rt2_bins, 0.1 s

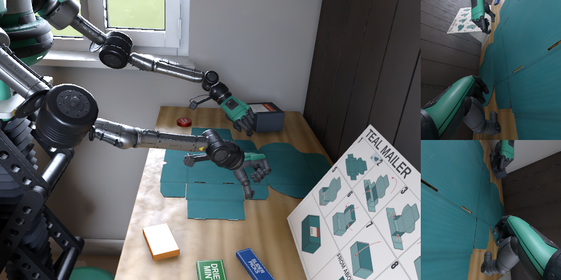R 651 -76 865, 49 -12 -86, 42 90 11, 28, tips 16 17 107, 16 77 108, 6 44 74, -10 40 66, -22 39 60. L 654 269 871, 51 11 -86, -42 90 -13, 28, tips 16 -17 107, 16 -77 108, 6 -44 74, -10 -40 66, -22 -39 60. Base. Camera 478 -943 1419, 4 90 -43, 100 -2 5

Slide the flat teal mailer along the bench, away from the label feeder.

0 128 128 128 129 128 128 181 128 128 128 128 128 128 128 128 128 128 128 128 128 128 128 128 128 128 128 128 128 181 128 128 128 128 128 128 128 128 128 128 128 128 128 128 128 128 128 128
